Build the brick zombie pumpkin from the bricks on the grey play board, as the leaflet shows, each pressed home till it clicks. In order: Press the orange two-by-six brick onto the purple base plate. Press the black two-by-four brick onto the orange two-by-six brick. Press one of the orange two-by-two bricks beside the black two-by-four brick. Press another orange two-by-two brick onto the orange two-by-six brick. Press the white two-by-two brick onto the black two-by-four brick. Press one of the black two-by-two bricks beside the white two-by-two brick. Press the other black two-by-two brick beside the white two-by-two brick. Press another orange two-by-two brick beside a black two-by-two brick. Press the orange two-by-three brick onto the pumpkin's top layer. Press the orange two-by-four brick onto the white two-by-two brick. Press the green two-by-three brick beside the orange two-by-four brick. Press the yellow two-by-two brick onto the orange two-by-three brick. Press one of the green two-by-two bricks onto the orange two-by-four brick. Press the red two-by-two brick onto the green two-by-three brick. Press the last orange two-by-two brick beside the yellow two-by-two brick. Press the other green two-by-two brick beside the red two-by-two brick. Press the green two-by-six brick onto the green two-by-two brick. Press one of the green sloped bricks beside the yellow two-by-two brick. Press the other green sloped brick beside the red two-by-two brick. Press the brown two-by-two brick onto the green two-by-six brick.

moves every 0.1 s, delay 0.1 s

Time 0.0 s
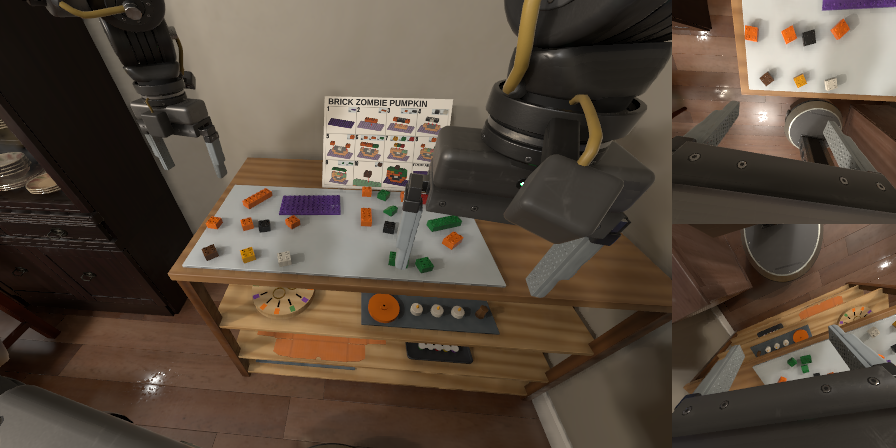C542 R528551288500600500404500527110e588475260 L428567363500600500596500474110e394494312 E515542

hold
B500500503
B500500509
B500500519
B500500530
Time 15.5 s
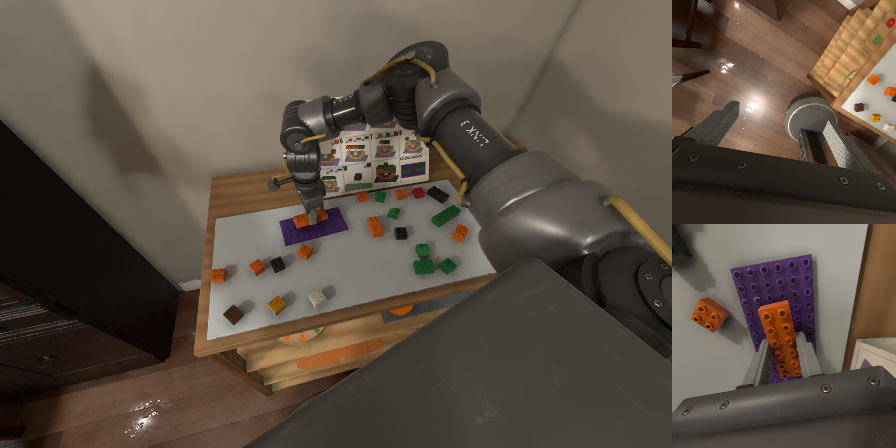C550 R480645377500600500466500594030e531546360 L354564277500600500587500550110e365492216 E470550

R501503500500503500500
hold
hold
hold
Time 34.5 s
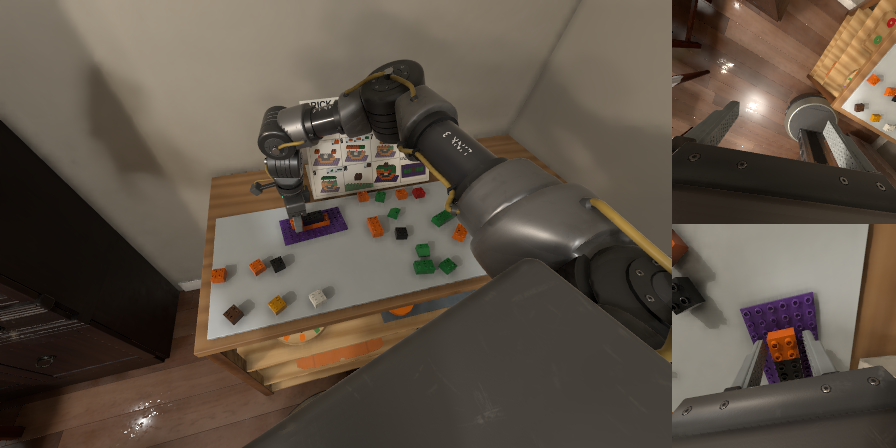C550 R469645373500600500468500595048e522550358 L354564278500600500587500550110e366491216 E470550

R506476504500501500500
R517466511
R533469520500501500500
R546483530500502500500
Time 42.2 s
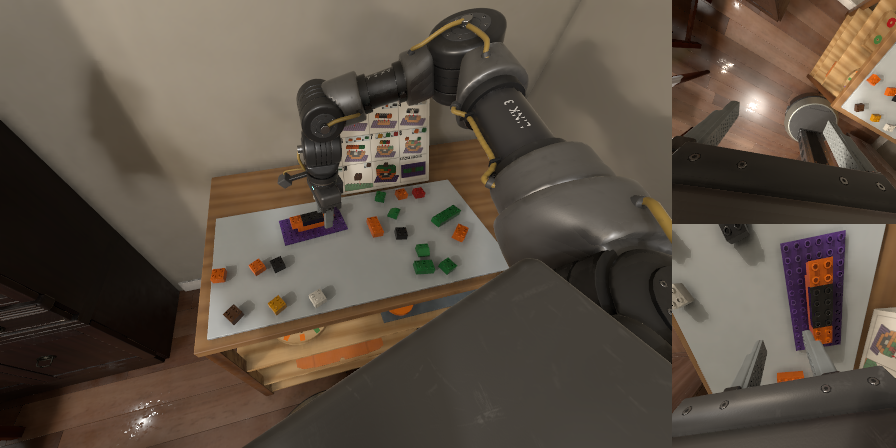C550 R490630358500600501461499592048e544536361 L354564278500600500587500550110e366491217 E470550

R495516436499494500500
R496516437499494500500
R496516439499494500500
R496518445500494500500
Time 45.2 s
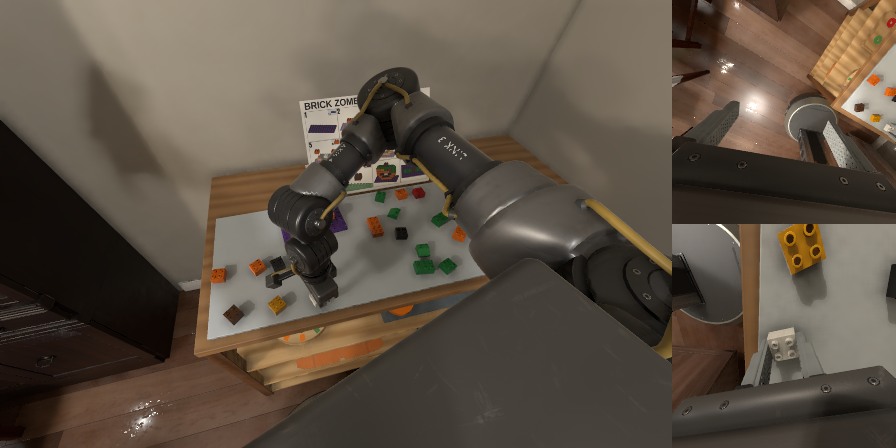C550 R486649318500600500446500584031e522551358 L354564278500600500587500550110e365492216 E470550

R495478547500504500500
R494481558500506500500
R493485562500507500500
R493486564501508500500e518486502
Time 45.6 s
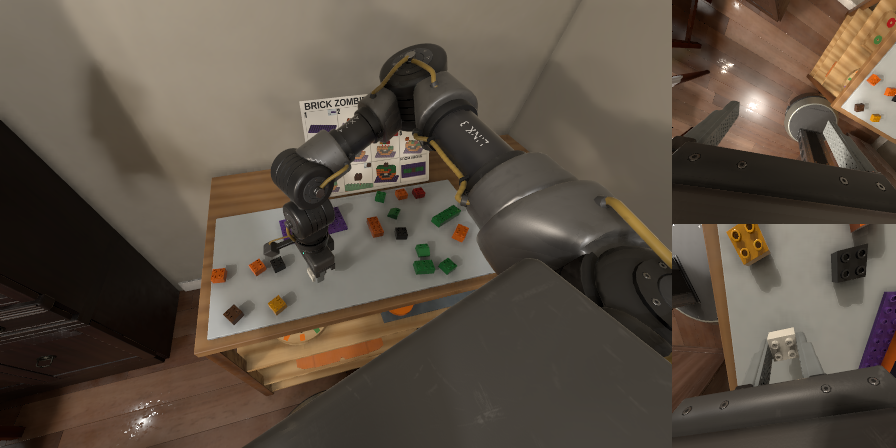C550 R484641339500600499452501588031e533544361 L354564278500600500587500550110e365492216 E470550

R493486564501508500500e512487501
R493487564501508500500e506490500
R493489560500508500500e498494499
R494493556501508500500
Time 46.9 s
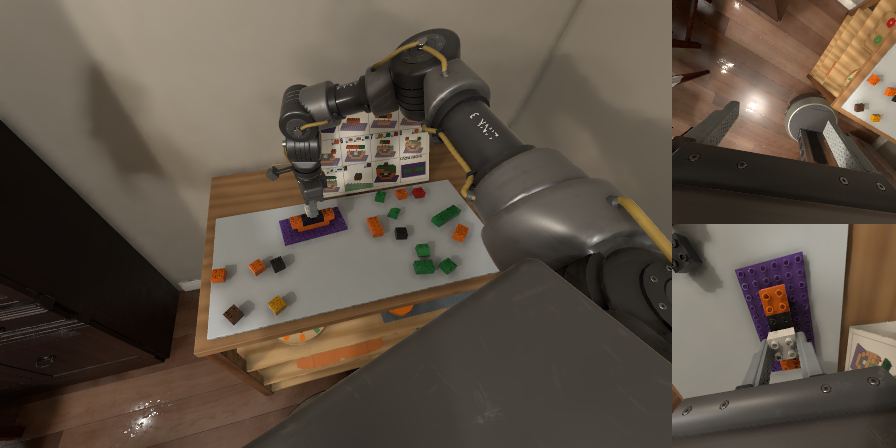C550 R480637377500600500468500595031e533541360 L354564278500600500587500550110e366491217 E470550

R500507499
R500508499
R500507500
R500509500
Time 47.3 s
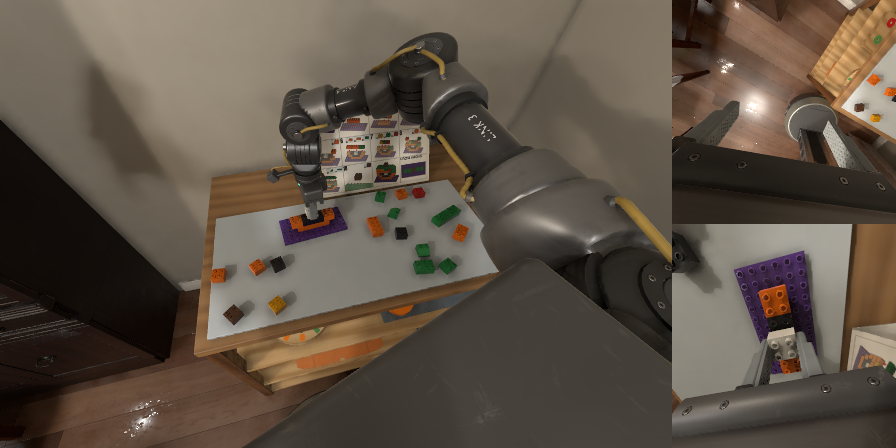C550 R480639376500600500468500595031e533543360 L354564278500600500587500550110e366491216 E470550

R500511500
R500509500
hold
R500504500
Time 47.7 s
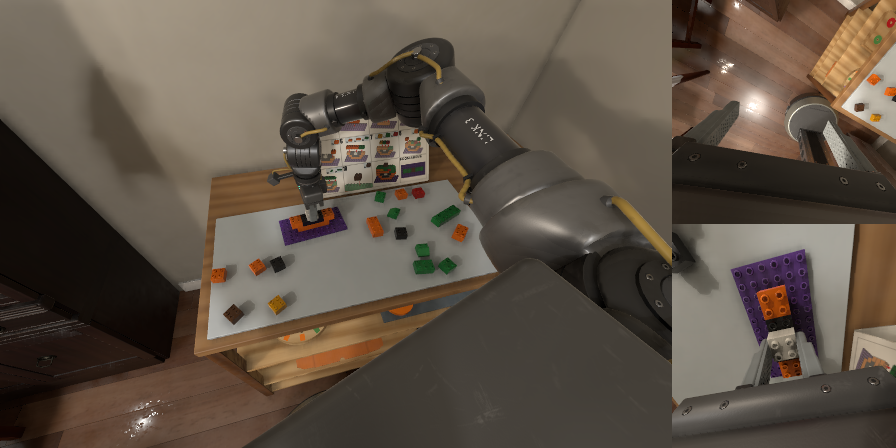C550 R480641377500600500468500595031e532544361 L354564278500600500587500550110e365492217 E470550

R500501500
hold
hold
hold
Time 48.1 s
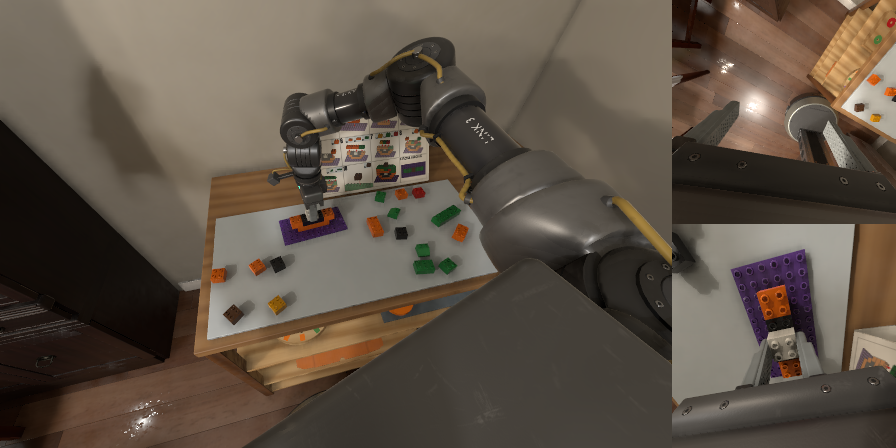C550 R480640377500600500468500595031e532544361 L354564278500600500587500550110e365491217 E470550

hold
hold
R500501500500500500517
hold
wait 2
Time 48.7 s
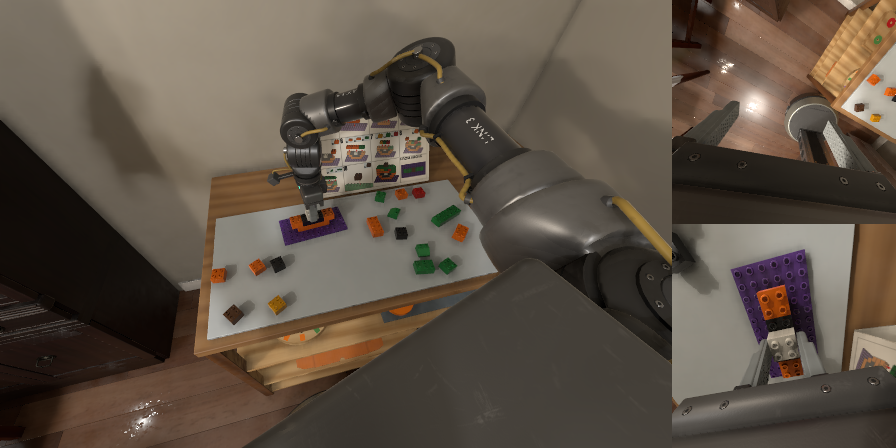C550 R480641377500600500468500595048e533544360 L354564278500600500587500550110e366491216 E470550

hold
hold
R500495500
R500488500
R498475496500499500500
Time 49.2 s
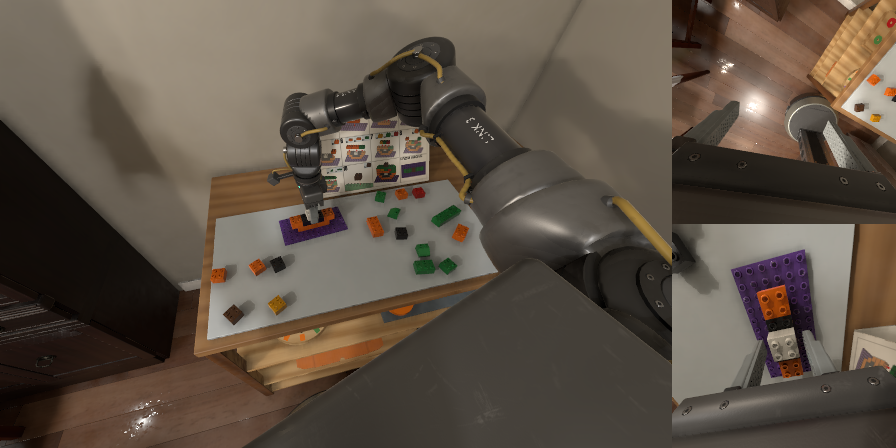C550 R480638376500600500468500595048e533543360 L354564278500600500587500550110e366491216 E470550

R493461488500498500500
R485463474500496500500
R475484458500494500500
R469509447499492499500
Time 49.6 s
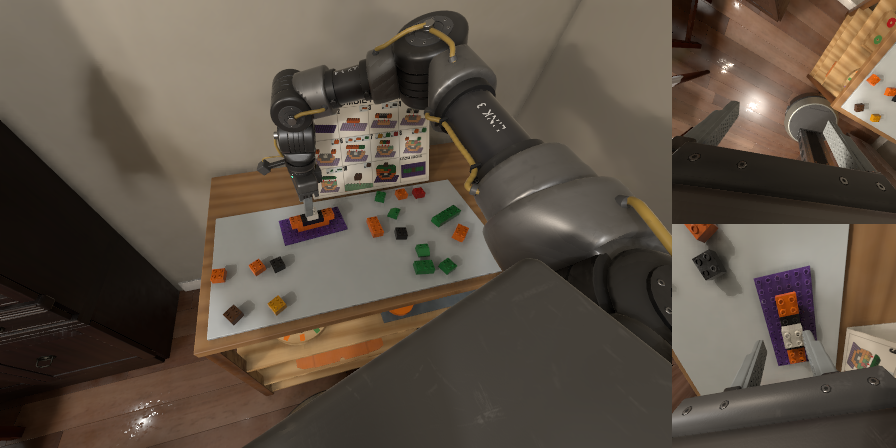C550 R475627368500600501464499593048e531536359 L354564278500600500587500550110e365491217 E470550

R466525445499492500500
R469530448500492500500
R472531452500492500500e463519489
R479526463500493500500
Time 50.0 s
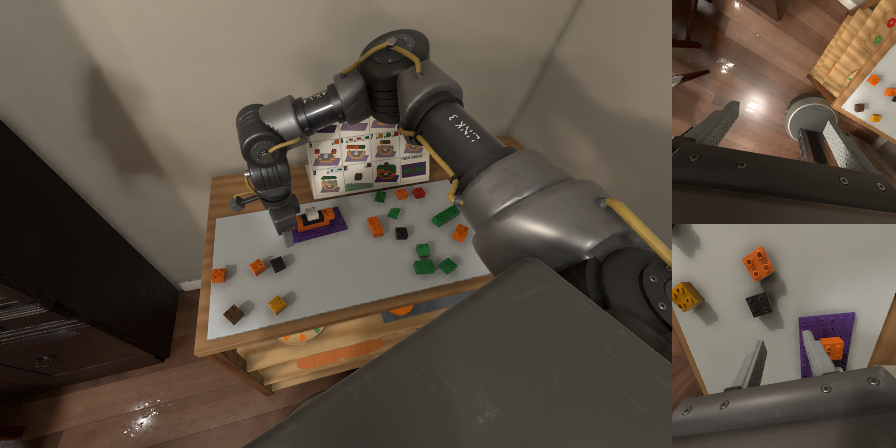C550 R463637348500600501454500589048e517542356 L354564278500600500587500550110e366491216 E470550

R486521476499495500500
R494513489500497500500
R498506497
hold
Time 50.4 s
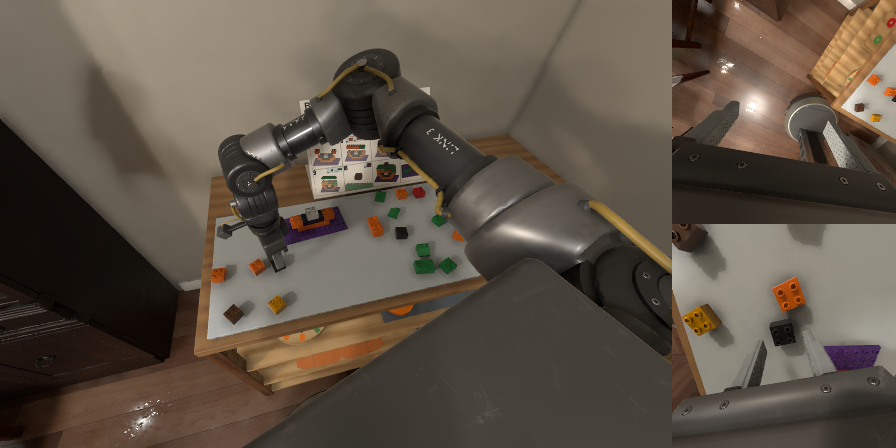C550 R459643341501600501449500586048e511546354 L354564278500600500587500550110e366491216 E470550

hold
hold
R500509500
R500518500
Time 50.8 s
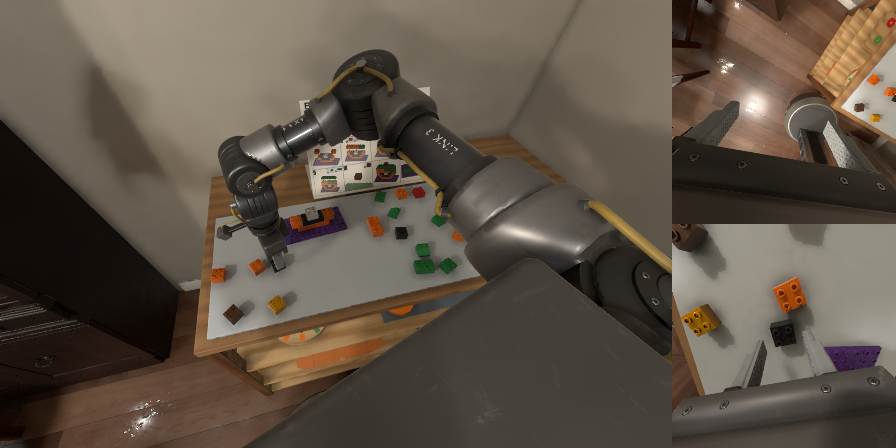C550 R459644341500600501449500586048e511547354 L354564278500600500587500550110e366491217 E470550

R500522500
R500517500
R500510500
hold
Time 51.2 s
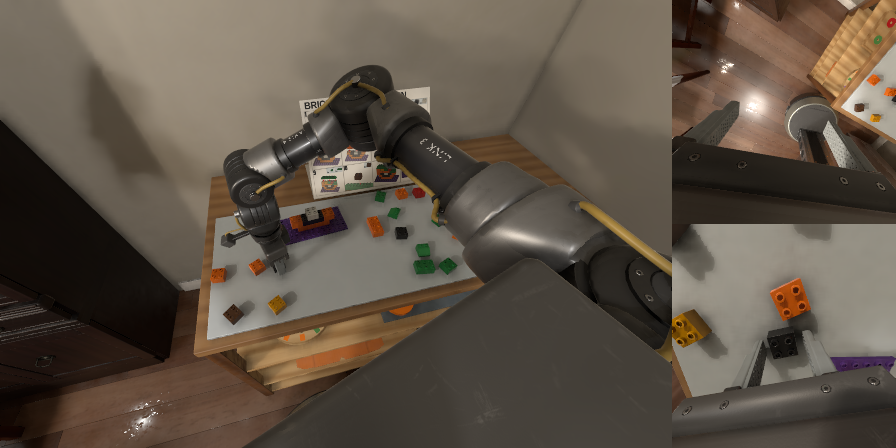C550 R458651341501600500449500586048e510552353 L354564278500600500587500550110e366491216 E470550

hold
hold
R500500500500500500460
R500500500500500500460
R500500500500500500460
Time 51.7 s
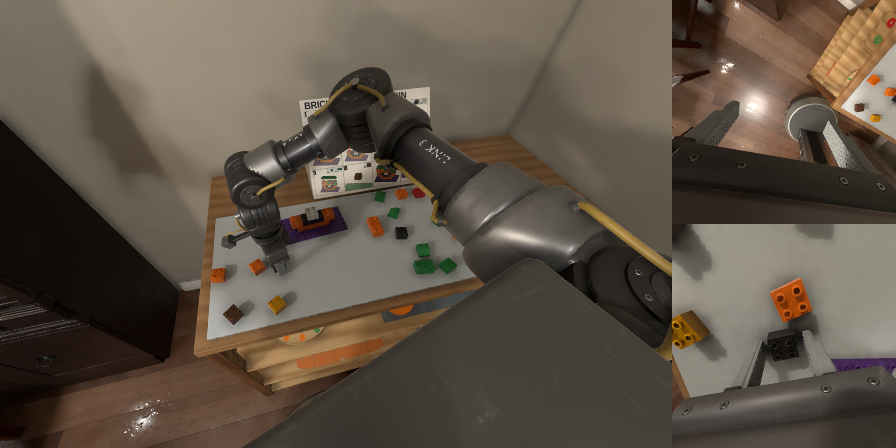C550 R458651341500600500449500586031e510552353 L354564278500600500587500550110e366491217 E470550

R501500500500500500465
hold
hold
R500496501
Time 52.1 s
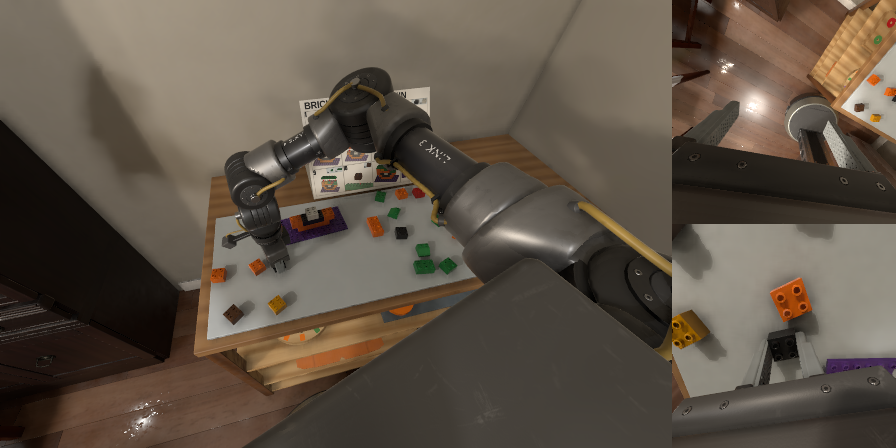C550 R459651341500600500449500586031e510552353 L354564278500600500587500550110e366491217 E470550

R500488502
R504479511
R511471527500502500500
R518467544500505500500
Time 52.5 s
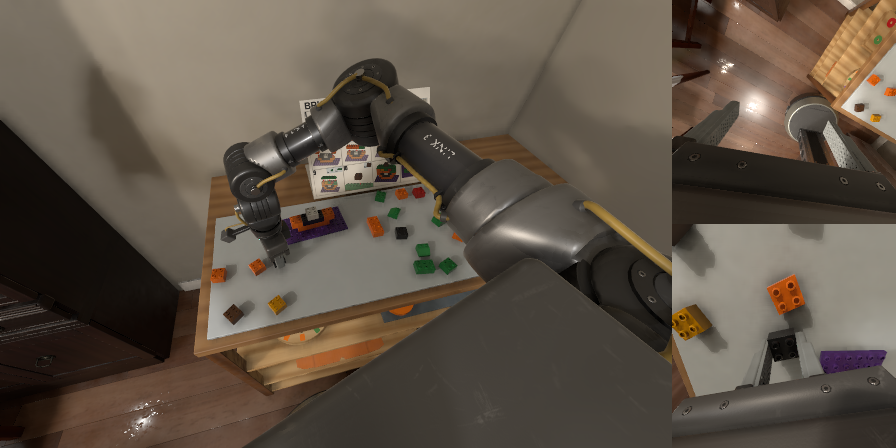C550 R461642348500600501451500587031e513547355 L354564278500600500587500550110e366491217 E470550

R522468554499509500500
R523474555499511500500
R522478553500512500500
R517486543501510500500
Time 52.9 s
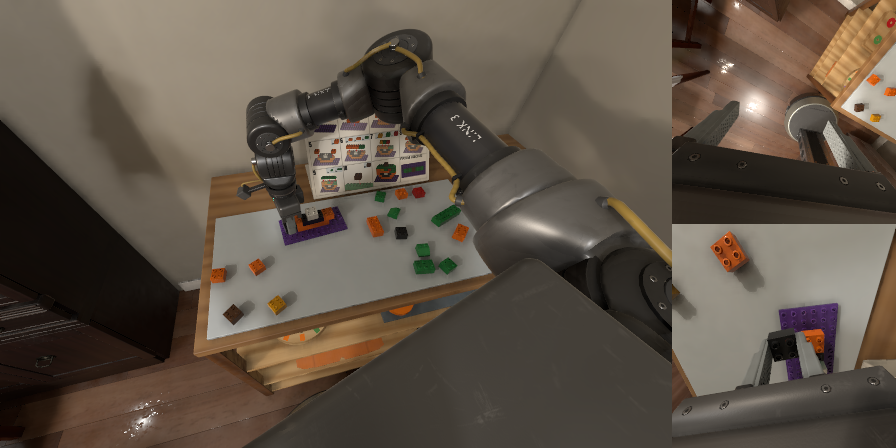C550 R469633366500600500462500593031e524540358 L354564277500600500587500550110e365491216 E470550

R510497527501507500500
R505503513
R502503505
hold
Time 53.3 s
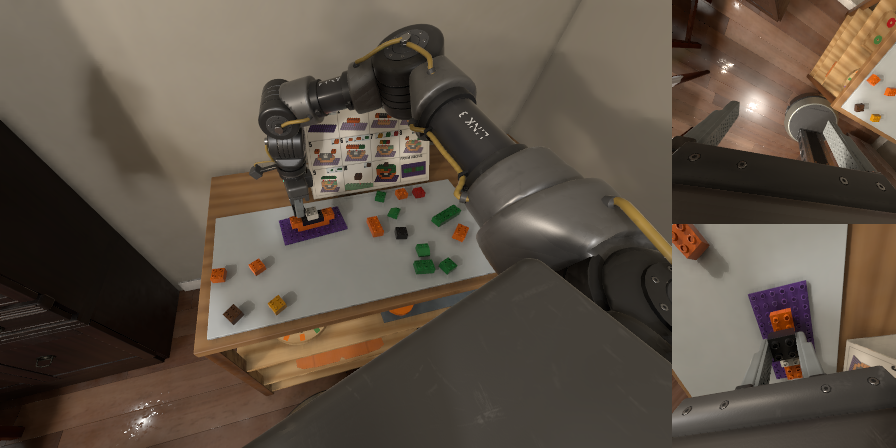C550 R472633374500600500468500595031e526540358 L354564278500600500587500550110e366491216 E470550

hold
hold
R500506499
R500511499500501500500
R502514500
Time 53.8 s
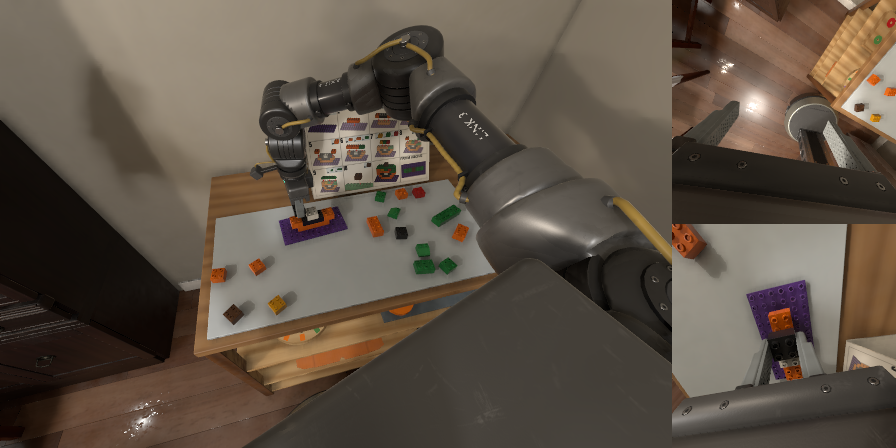C550 R472635374500600500468500595031e526541359 L354564278500600500587500550110e366491217 E470550

R503512501
R503509501
R501507500
R500504500
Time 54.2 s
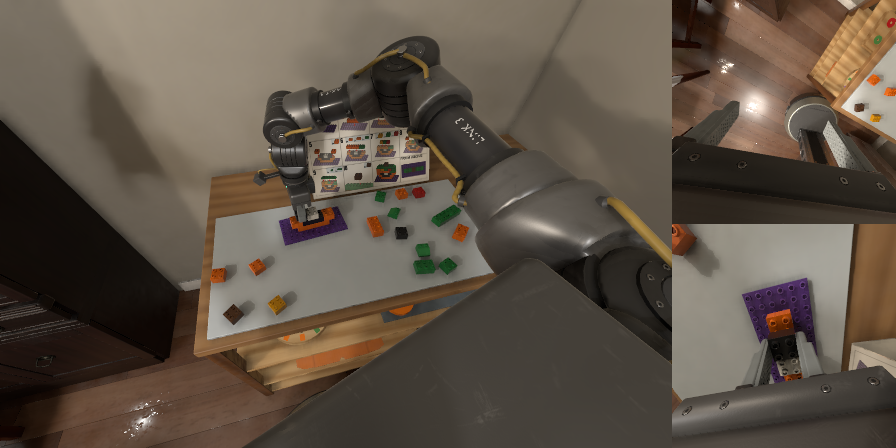C550 R472639374500600500469500595031e526544359 L354564278500600500587500550110e366491217 E470550

R499502500
hold
R499501499
R500505499
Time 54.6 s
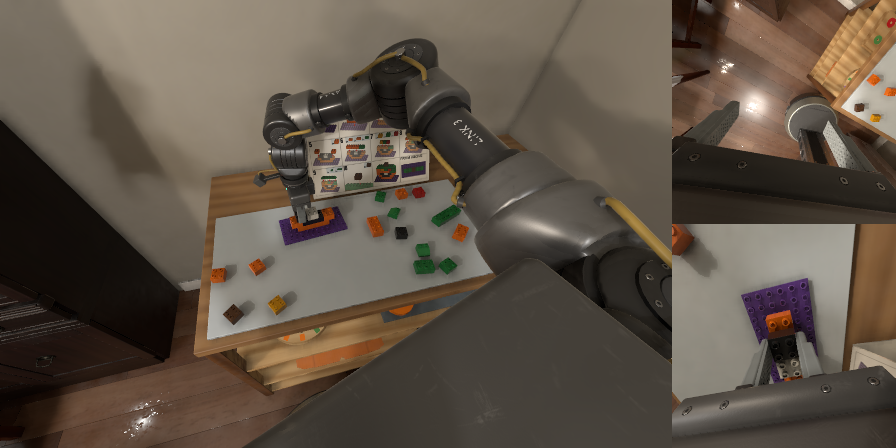C550 R472639374500600501469499595031e526544359 L354564278500600500587500550110e366491217 E470550

R500509500
R500509500
hold
R500503500
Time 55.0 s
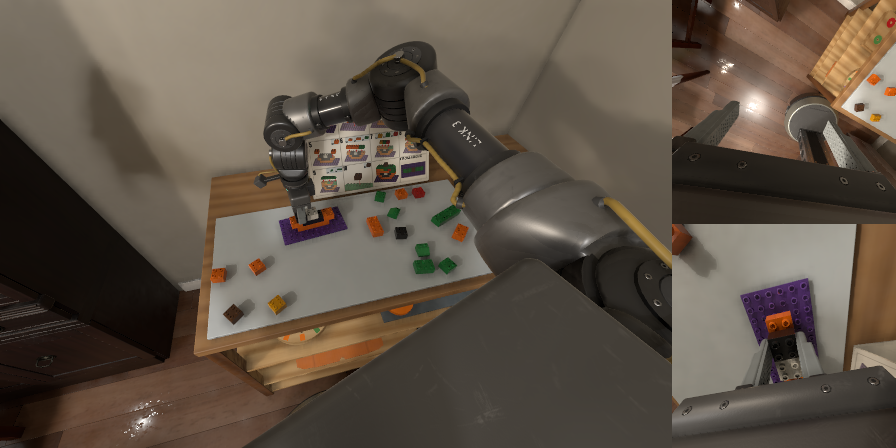C550 R472640375500600501469499595031e525545359 L354564278500600500587500550110e365491217 E470550

R500501500
R500500500
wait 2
R500500500500500500517
hold
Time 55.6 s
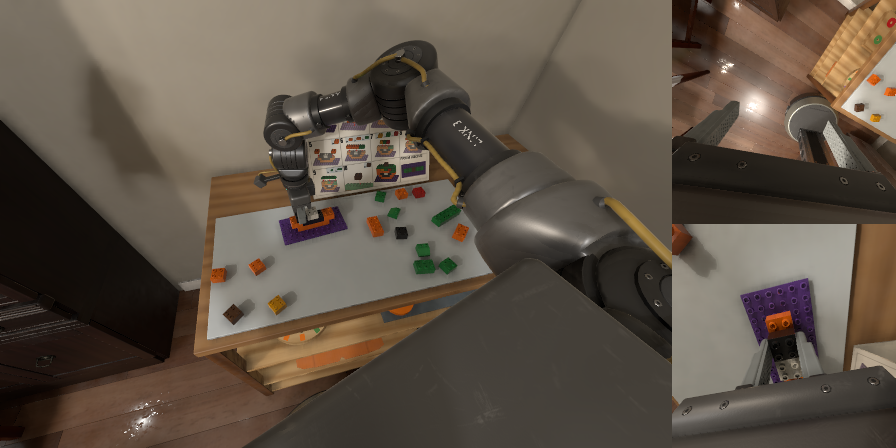C550 R472640374500600500469500595031e526545359 L354564278500600500587500550110e366491217 E470550

hold
hold
hold
hold
R500496500
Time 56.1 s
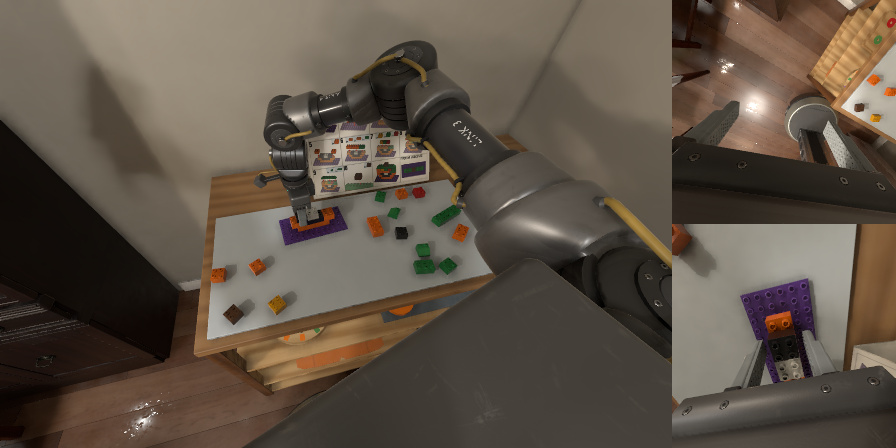C550 R472640374500600500469500595048e526545359 L354564278500600500587500550110e366491217 E470550

R500490500
R503477500500503500500
R509462499500509500500
R523459497500519500500
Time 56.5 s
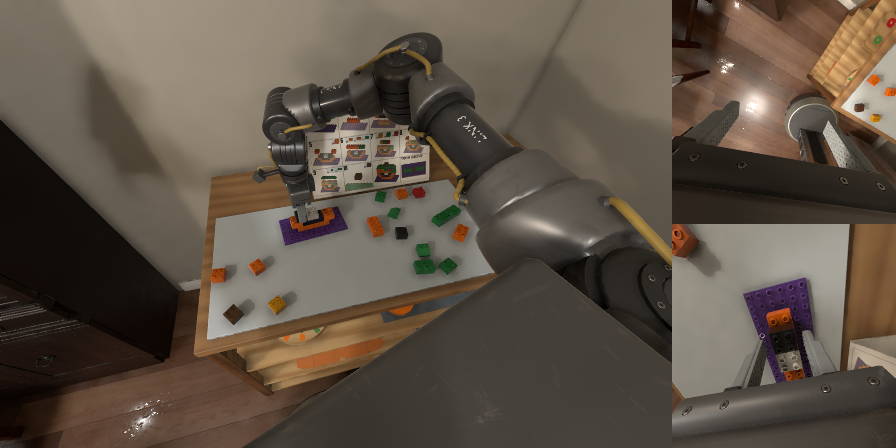C550 R474632374500600501473500596048e528540359 L354564277500600500587500550110e366491216 E470550

R541469496500531500500e542475504
R555489495499538500500e553485505
R561504495499541500500e559498505
R563514494499542500500e559509503
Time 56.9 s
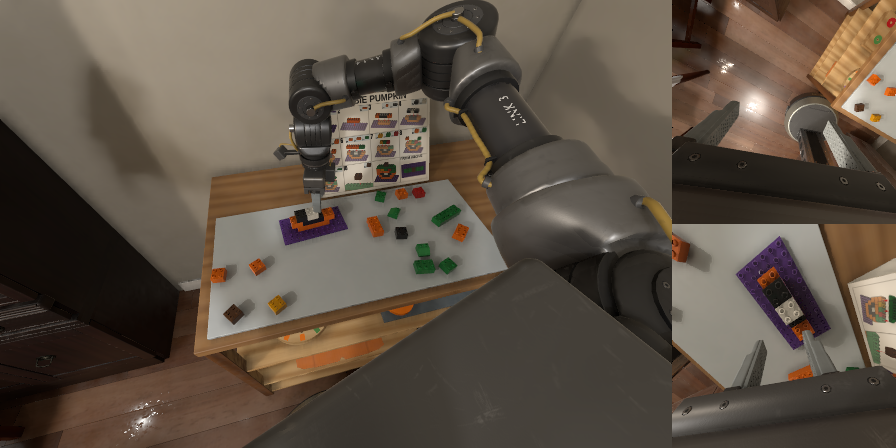C550 R492625372500600501519500598048e548534361 L354564278500600500587500550110e365491217 E470550

R562518494499541500500e559515500
R561518494500541500500
R561517494500541500500
R562517494500542499500
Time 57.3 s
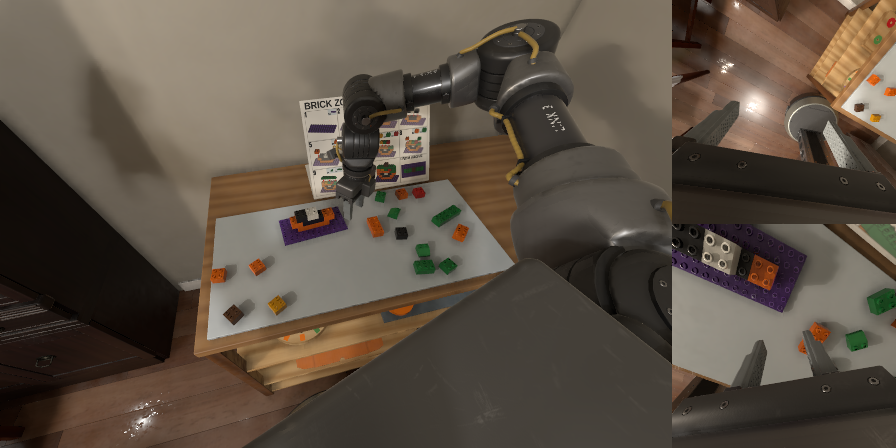C550 R519633370500600500573500568048e571540360 L354564278500600500587500550110e366491217 E470550

R561517494499541500500
R558518495499541500500
R553519495500541500500
R540517496500535499500e534511485
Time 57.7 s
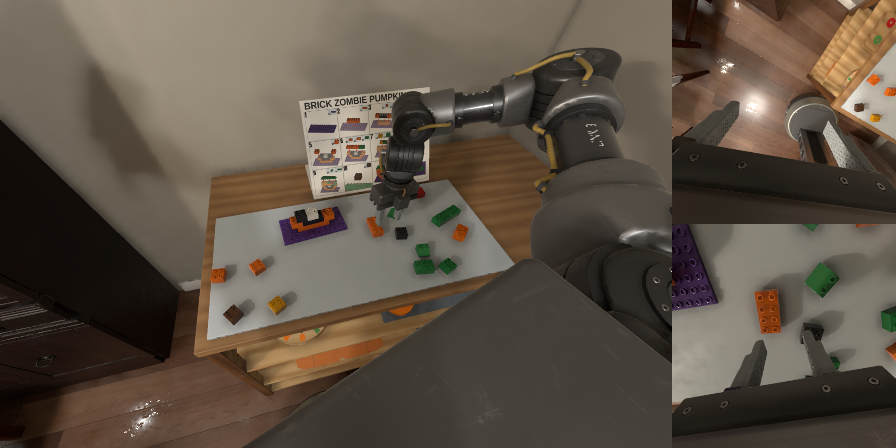C550 R540640367500600500598500519048e592546353 L354564278500600500587500550110e365491216 E470550

R526515497500526499500e519506491
R512510499500514500500
R504504500500506500500
hold
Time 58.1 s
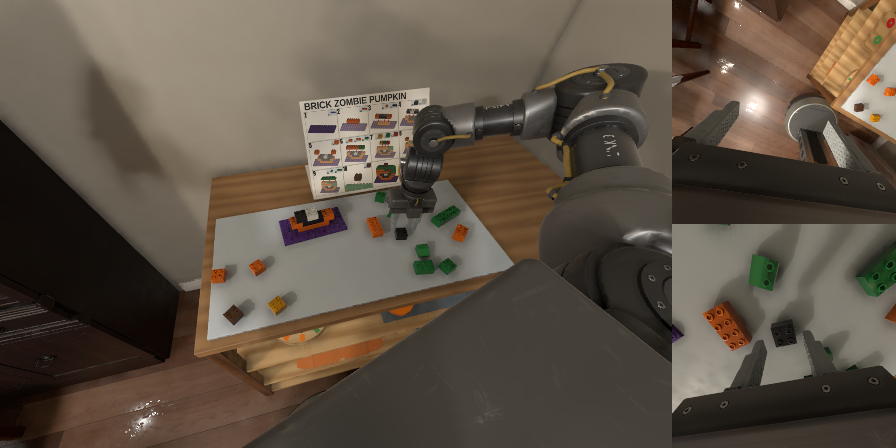C550 R545644367500600500600500501048e598549350 L354564278500600500587500550110e365492216 E470550

hold
hold
R500509499500499500500
R500518499
R500522500
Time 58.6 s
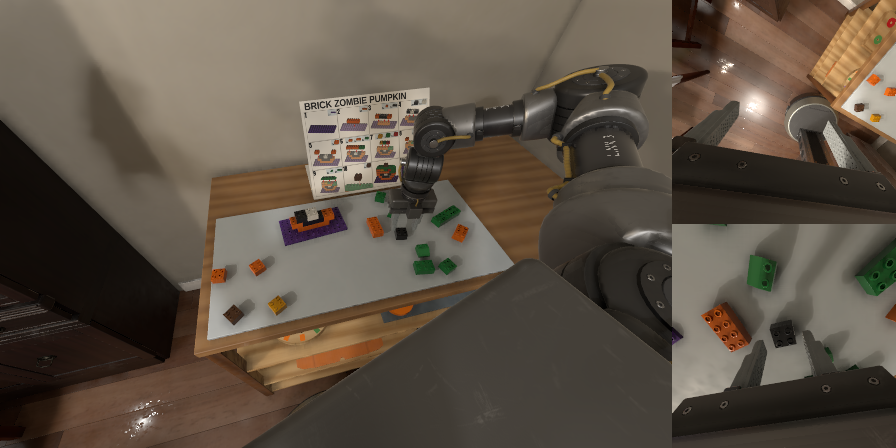C550 R546647367500600500600500502048e597550351 L354564278500600500587500550110e365492217 E470550

R500517501
R500510500
hold
hold
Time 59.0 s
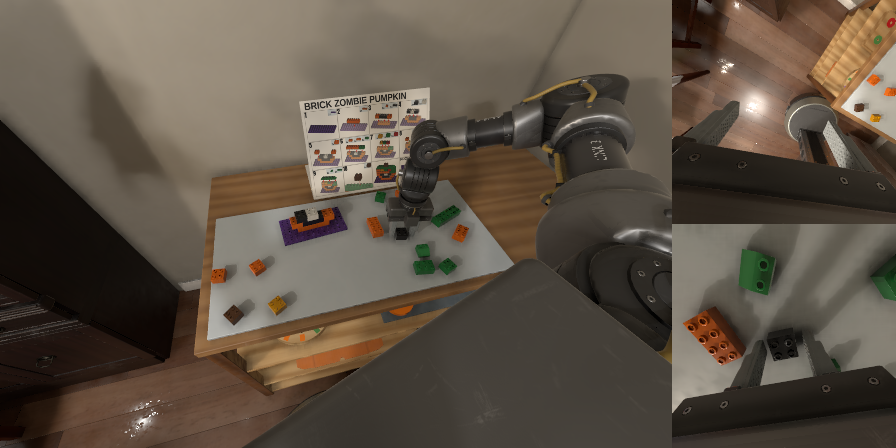C550 R545652367500600500600500502048e596553351 L354564277500600500587500550110e365492216 E470550

hold
hold
R500500500500500500460
R500500500500500500460
R500500500500500500460
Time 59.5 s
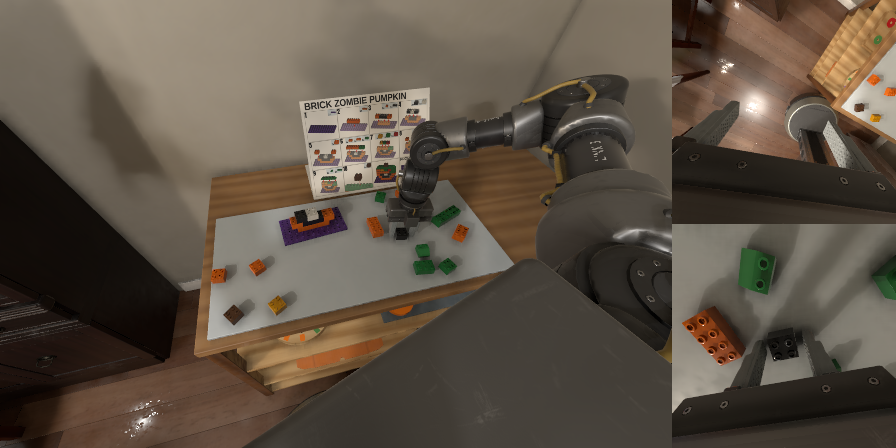C550 R545652367500600500600500502042e596553351 L354564278500600500587500550110e365492216 E470550

R500500500500500500460
R500500500500500500469
hold
R500495500
R499488500
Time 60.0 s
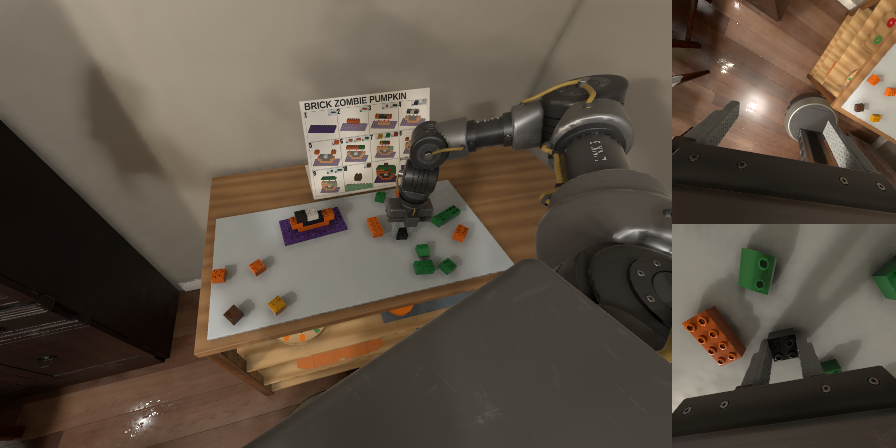C550 R545651367500600500600500502031e596553351 L354564278500600500587500550110e365492216 E470550

R490479502500503500500
R475472505500509500500
R458470509500518499500
R445475512500529499500e452485520
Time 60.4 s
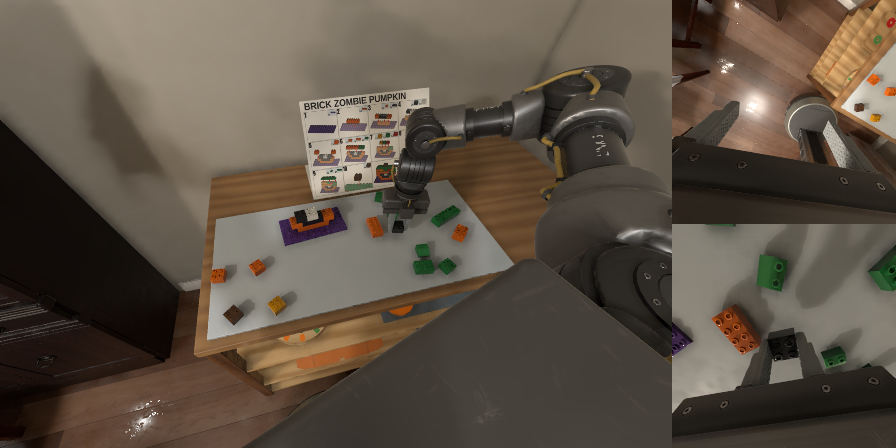C550 R537642369500600500599500490031e590548354 L354564278500600500587500550110e365492217 E470550

R439482513500536500500e444486519
R436485513500539500500e438485517
R437485513500539500500e439488513
R436486513500540501500e437486508
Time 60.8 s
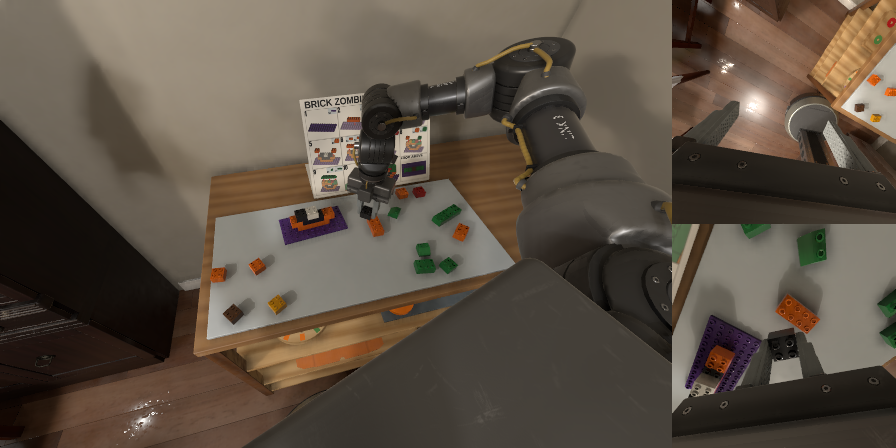C550 R510635375500600500578500438031e567543361 L354564278500600500587500550110e365491216 E470550

R440490512500540501500e441490504
R443491512500540500500e443495501
R456497509500534500500e457503500
R472505505500525500500e471507499
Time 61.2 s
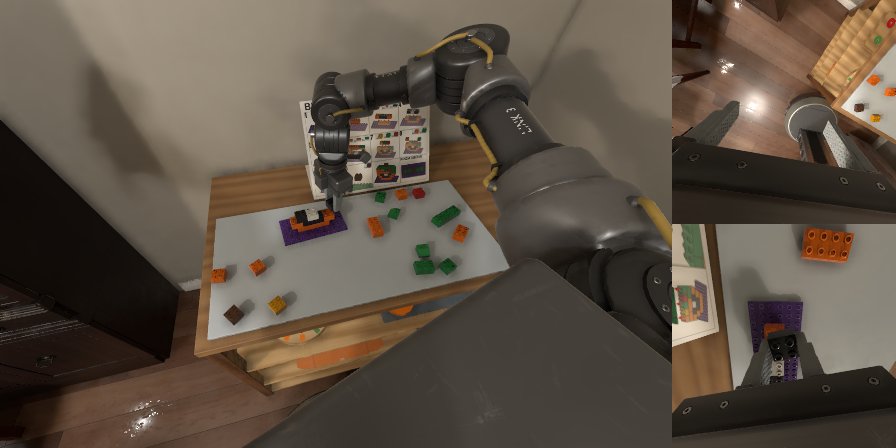C550 R491632379500600499543499410031e545541362 L354564278500600500587500550110e366492217 E470550

R488506503501514500500
R497505501
hold
hold
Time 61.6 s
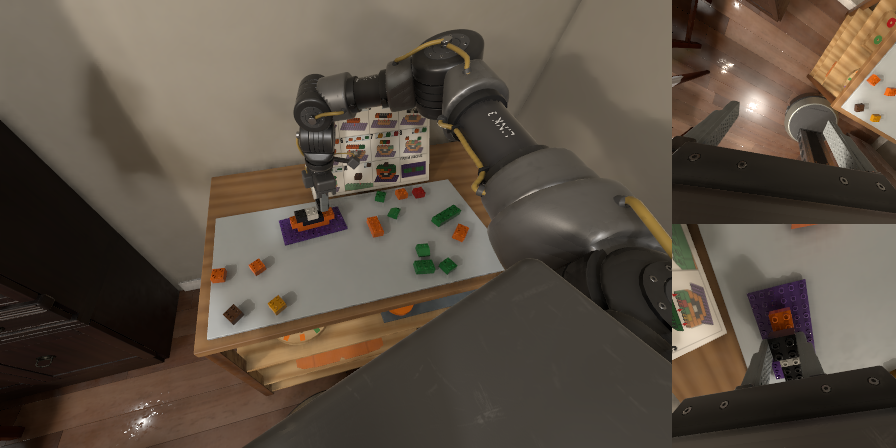C550 R488633379500600500532500405031e541542362 L354564278500600500587500550110e365491216 E470550

hold
R500505500
R500510500500501500500
R500514499
R499512500
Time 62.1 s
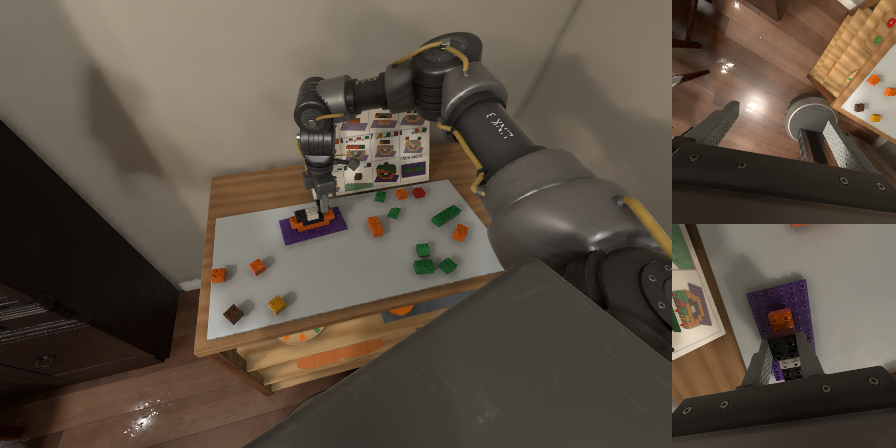C550 R488636379500600500531500405031e541544362 L354564278500600500587500550110e366491217 E470550

R499510500
R499507500
hold
R499501500
